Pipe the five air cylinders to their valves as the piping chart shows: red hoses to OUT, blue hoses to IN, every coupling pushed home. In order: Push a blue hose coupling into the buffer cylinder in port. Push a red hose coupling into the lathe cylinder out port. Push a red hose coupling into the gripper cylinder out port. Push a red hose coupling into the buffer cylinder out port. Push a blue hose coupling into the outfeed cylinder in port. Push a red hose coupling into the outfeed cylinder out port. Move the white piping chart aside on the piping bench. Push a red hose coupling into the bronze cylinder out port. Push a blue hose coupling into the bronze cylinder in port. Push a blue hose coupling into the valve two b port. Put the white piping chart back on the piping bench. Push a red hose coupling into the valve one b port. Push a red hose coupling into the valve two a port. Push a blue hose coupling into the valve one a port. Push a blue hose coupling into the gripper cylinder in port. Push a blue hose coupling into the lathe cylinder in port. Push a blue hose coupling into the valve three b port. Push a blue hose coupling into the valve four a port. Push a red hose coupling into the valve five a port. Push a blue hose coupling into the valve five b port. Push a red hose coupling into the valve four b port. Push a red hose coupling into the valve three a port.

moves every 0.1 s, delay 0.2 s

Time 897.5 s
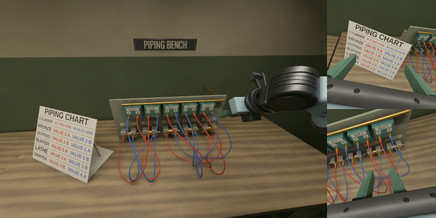C529 R568557340493572569599500510034e635533260 L372538301509554584599500490110e370522180

R544489473505500500500e522520449
R544489473505500500500e516521448
R544488473505500500500
R545488472505501500500
R545488472505501501500
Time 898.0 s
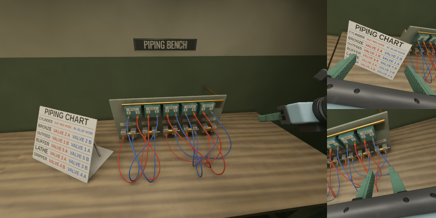C529 R592550325492565576599500511034e646544231 L372538301509554584599500490110e370522180

R544488473504500501500
R544488473504500500500e497524459
R544488473505500500500e494527463
R542489474505500500500e493523470
R538490477504500500500e493517477
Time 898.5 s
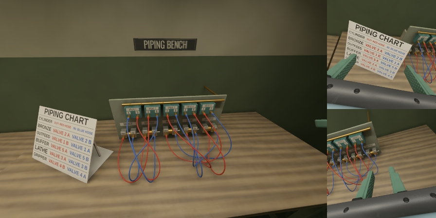C529 R617543310491557582599501510034e646557207 L372538301509554584599500490110e370522179

R530494482503501501500
R521494487
R511497493501500500500
R504499498
hold
